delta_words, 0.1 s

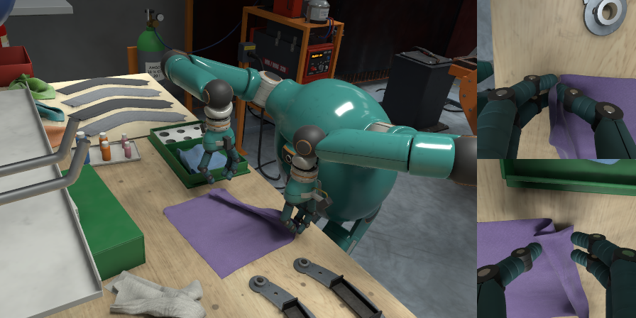R -8 590 904, 6 100 -1, 79 -4 61, 33, tips 0 -26 145, 12 24 146, -12 24 147. L 182 619 744, 1 100 0, -79 0 -61, 0, tips 0 4 143, 12 -7 145, -12 -6 146. Base. Camera 654, 4 51 86, 100 -7 0

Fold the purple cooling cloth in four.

R right 8 up 7 away 6 tipaway 1 tipleft 2 open 2t500499500i500501500m500501500 L right 0 open 1t500493497i500507497m500507497
